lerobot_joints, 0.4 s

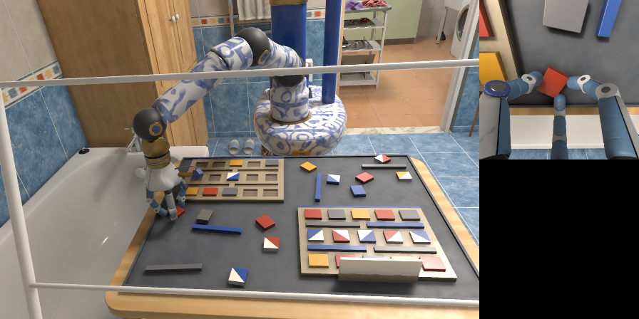R joints 15 58 -33 65 31 66 -18, 568 -311 28, 1 0 -100, 87 -50 0, 34, tips 0 -35 147, 18 11 147, -16 10 147. Torso joints 471. Base. Camera 1232 -4 593, -84 -14 -52, -12 99 -8
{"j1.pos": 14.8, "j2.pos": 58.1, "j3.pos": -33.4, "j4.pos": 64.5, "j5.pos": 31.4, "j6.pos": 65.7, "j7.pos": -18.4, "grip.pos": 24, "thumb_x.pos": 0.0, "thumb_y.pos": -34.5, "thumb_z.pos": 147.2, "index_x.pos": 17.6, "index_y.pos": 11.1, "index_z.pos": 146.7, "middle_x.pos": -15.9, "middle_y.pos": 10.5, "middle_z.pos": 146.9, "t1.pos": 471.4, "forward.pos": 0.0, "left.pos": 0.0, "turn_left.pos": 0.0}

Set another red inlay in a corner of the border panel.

{"j1.pos": 13.3, "j2.pos": 54.8, "j3.pos": -35.3, "j4.pos": 68.5, "j5.pos": 31.6, "j6.pos": 65.8, "j7.pos": -21.4, "grip.pos": 10, "thumb_x.pos": 0.0, "thumb_y.pos": -29.1, "thumb_z.pos": 145.9, "index_x.pos": 11.9, "index_y.pos": 7.0, "index_z.pos": 144.8, "middle_x.pos": -8.7, "middle_y.pos": 4.3, "middle_z.pos": 144.3, "t1.pos": 471.1, "forward.pos": -0.1, "left.pos": 0.2, "turn_left.pos": 0.0}
